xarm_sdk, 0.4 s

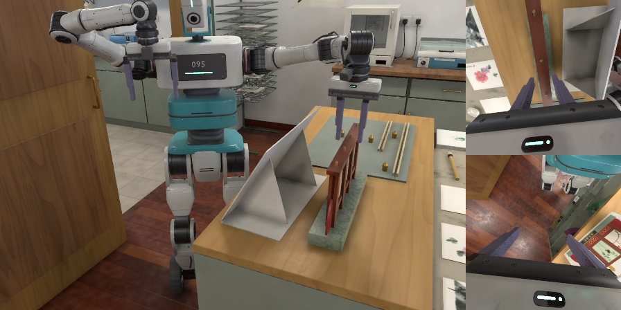R 347 -135 327, 0 0 -100, 0 100 0, 128. L 558 441 245, 0 0 -100, -46 -89 0, 48. Base. Camera 1552 88 663, -91 2 -42, 3 100 -3
right.set_servo_cartesian([346.8, -134.9, 327.4, 179.9, 0.0, -180.0])
right.set_gripper_position(850)
left.set_servo_cartesian([558.2, 440.7, 244.9, 179.9, 0.1, -27.6])
left.set_gripper_position(319)
base.move(0.0, 0.0, 0.0)

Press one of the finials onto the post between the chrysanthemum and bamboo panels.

right.set_servo_cartesian([346.4, -135.4, 327.3, 179.9, 0.0, -180.0])
left.set_servo_cartesian([517.0, 506.3, 261.1, 180.0, 0.0, -15.2])
left.set_gripper_position(198)
